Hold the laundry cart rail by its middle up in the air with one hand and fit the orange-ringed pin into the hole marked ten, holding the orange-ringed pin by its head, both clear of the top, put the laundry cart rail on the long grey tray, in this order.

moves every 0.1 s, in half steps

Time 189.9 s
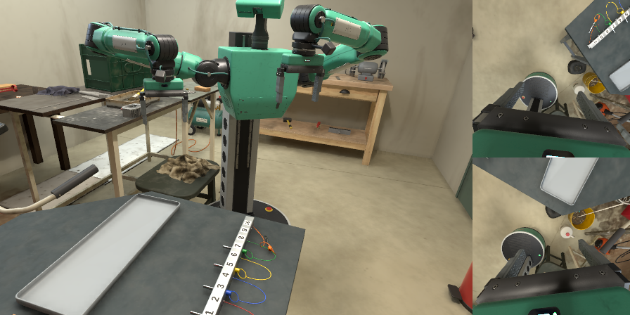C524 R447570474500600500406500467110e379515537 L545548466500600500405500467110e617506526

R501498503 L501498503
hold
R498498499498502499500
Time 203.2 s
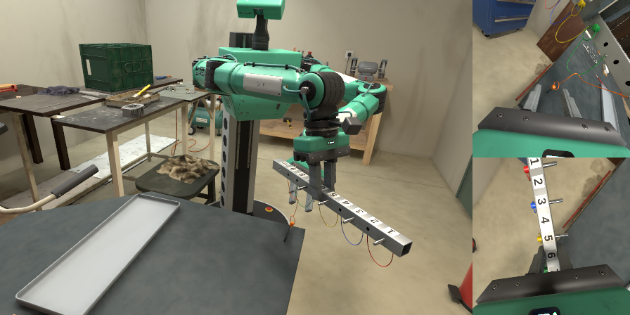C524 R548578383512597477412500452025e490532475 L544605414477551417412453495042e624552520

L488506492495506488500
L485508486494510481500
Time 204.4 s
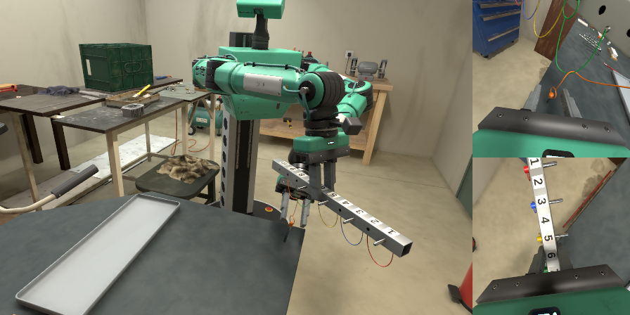C524 R548578383512597478413500451025e490532475 L538611404478550417404475511042e610551516

L501496503500500500460
L500496504500500500464
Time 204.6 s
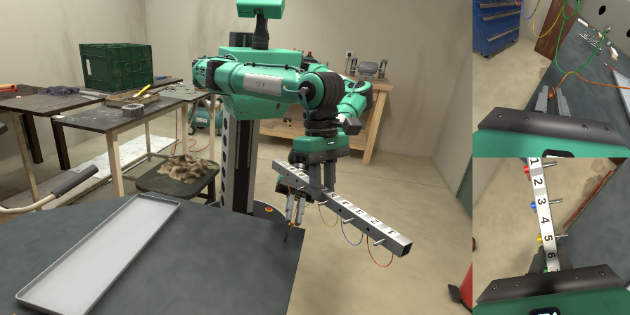C524 R548578383512597478413500451025e490532475 L538611404478551417404475511009e610551516

hold
hold
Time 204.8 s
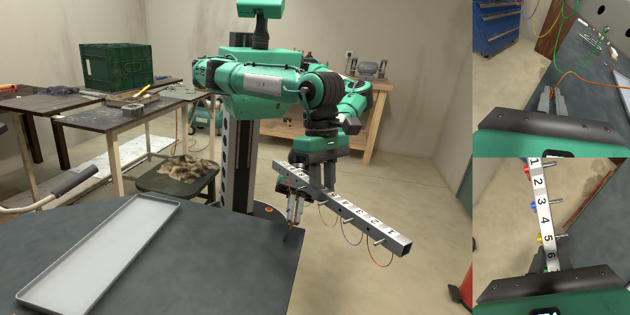C524 R548578383512597478413500451025e490532475 L538611404478551417404475511008e610551516

hold
hold
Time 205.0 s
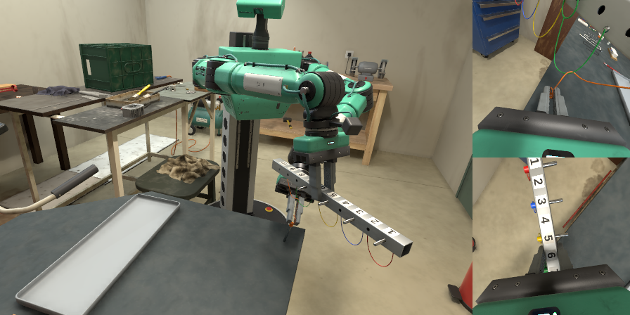C524 R548578383512597478413500451025e490532475 L538611404478551417404475511008e610551516

hold
R496496507 L500494504
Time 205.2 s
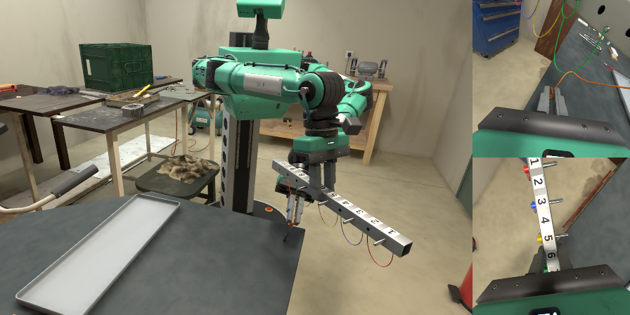C524 R548578383512597478413500451025e490532475 L538611404478551417404475511008e610551516

R494498508499500497500 L498492508499498502500
R489500508501500494500 L496486513498496508500
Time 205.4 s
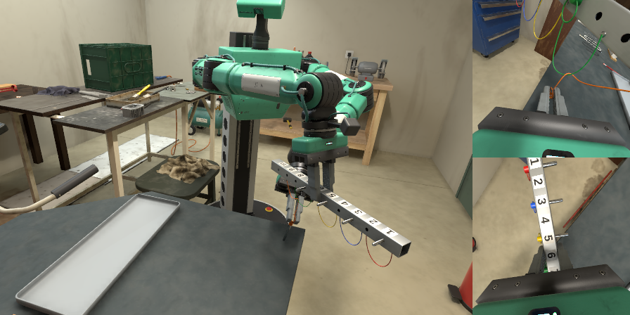C524 R547578383514596478413501451025e488532474 L538610405478550416404474510008e610551516

R484502510504500491500 L493482519497494514500
R479504510505500489500 L493476523497490521500
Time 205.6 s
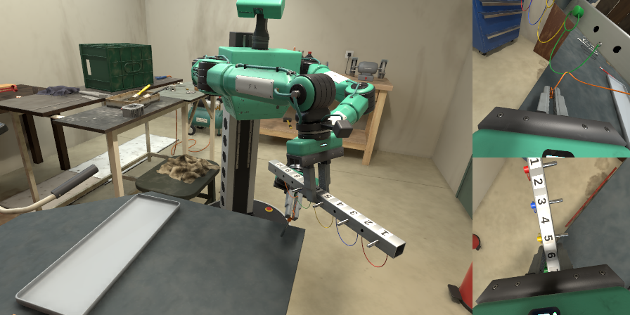C524 R545579384517596480413505451025e485533473 L537608407477548415406468507008e612552516

R475506510505500489500 L488472530497486525500
R470508512505500489500 L485466535496484527500
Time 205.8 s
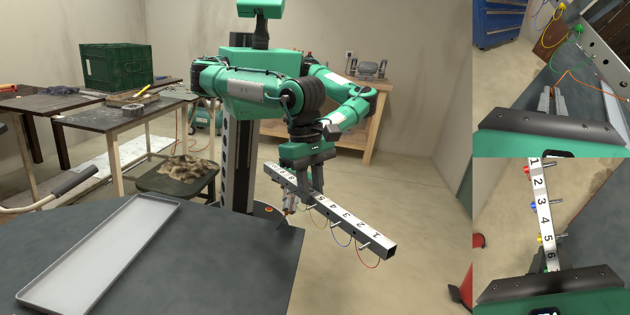C524 R543581384520596482413509451025e480534473 L536606409478546414408461503008e615555517

R470508512505500489500 L481466539495486529500
R470510512505500489500 L479466543494486530500
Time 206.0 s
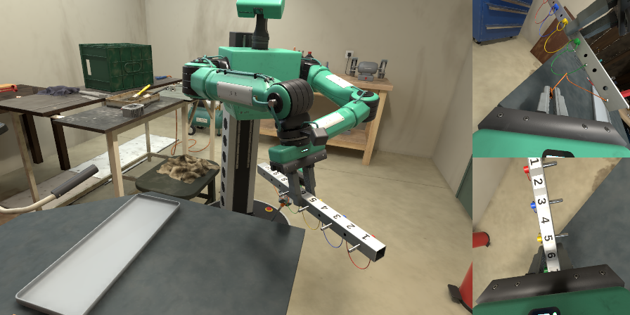C524 R539582385525596484414515452025e474535472 L533601414478541411414449498008e618559519

R472510511505500489500 L477466547494484530500e512540512
R471510510505500489500 L479466548494484530500e505536509
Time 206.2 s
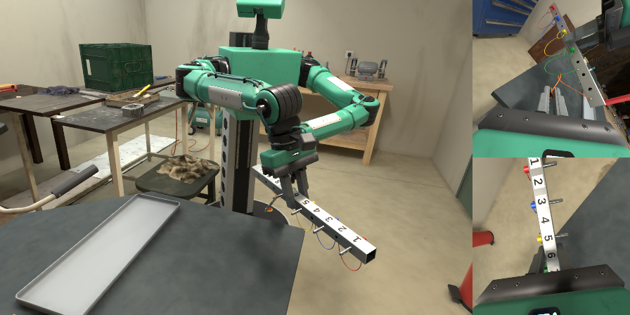C524 R536584386529595487414519452025e469537472 L530597419479536409421439494008e619564520

R470508512505500489500 L477466547495484529500
R470508512505500489500 L479466543495484529500
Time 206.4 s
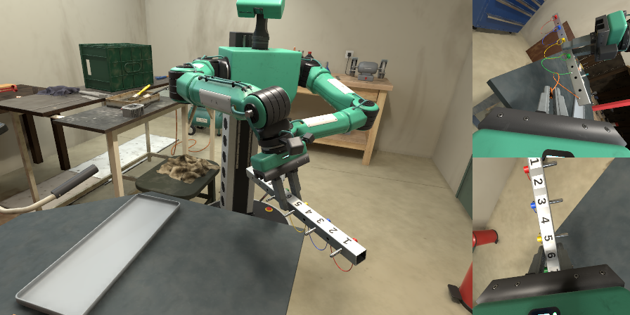C524 R533585387532594488415523452025e464539472 L529595423480534408427432491008e620568521

R472508511505500489500 L481466539494486530500
R476508508505500489500 L484464532496486531500e488532505
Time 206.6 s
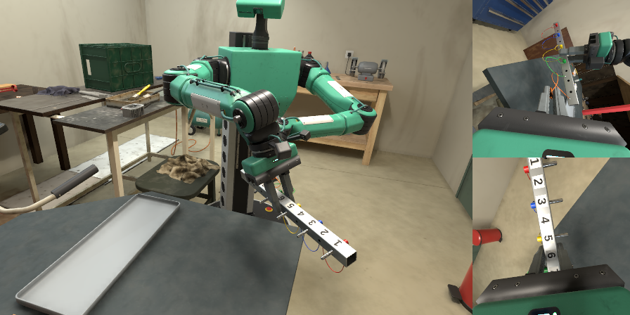C524 R529587387536593491416528453025e460541472 L526590428482529406439422488008e619572522

R480506508504500491500 L489464526497484530500
R486502506504500493500 L493464519495484529500
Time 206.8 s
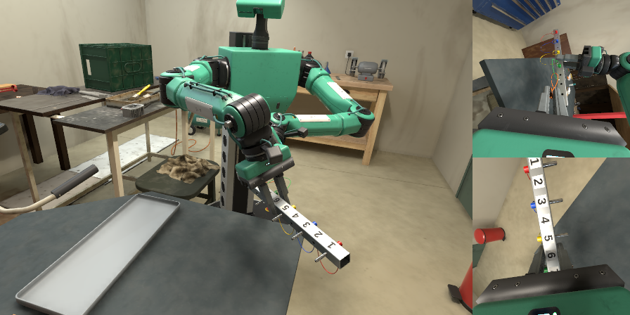C524 R527589388539592493417532454025e457542472 L525586430485526405449415485008e618575523

R490498506501500494500 L496468513495484529500
R497496505500500496500 L498472508496486527500
